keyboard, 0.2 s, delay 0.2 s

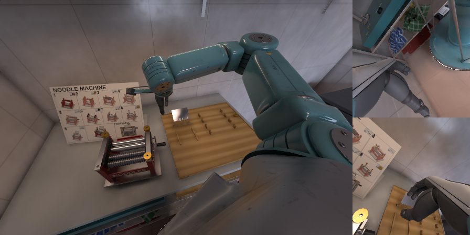R -55 328 393, 0 100 0, 6 0 100, 39, tips 15 20 124, 23 74 126, 7 74 125. L -222 748 -339, 5 89 -46, 42 -43 -80, 96, tips 15 12 123, 21 -106 124, 4 -106 125. Base. Head -41 45. Camera 1358, 0 70 71, 100 0 0

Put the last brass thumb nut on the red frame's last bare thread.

R> d42 f13 w17 q1
